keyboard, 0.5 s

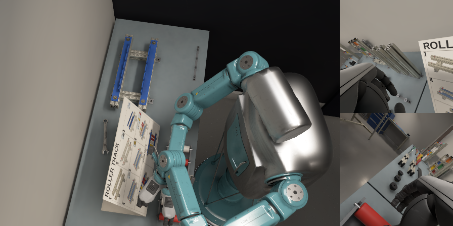R 61 1511 239, -2 99 -14, -13 -14 -98, 39, tips 15 20 124, 21 74 125, 4 74 125. L -21 1316 274, 0 100 0, 60 0 80, 9, tips 18 -30 106, 18 -64 108, 6 -44 74. Base. Camera 2365, 4 91 42, 100 -4 0

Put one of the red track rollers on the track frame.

R> d8 f32 s1
